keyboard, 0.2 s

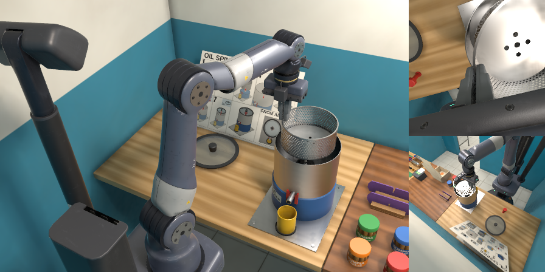R 176 750 986, 1 100 -1, 86 -1 -51, 3. Base. Camera 1065, -5 63 77, 100 7 0

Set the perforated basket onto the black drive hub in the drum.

> f27 x3
